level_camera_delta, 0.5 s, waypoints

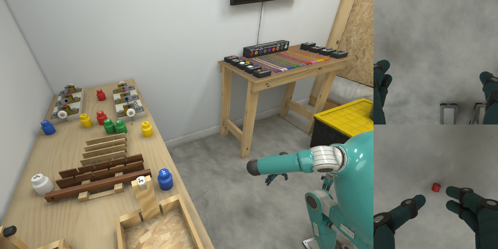R 964 1354 942, 0 100 0, -53 0 -85, 29, tips 0 -24 145, 12 23 147, -12 23 147. L 562 1178 909, -1 100 1, 98 1 19, 126, tips 0 74 146, 12 -74 147, -12 -74 147. Base. Camera 1443, -4 57 82, 100 7 0

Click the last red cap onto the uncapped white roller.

R501508499501501500499t500500500i500500499m500500500 L500500500500500500500t500500500i500500500m500500500 B500500500
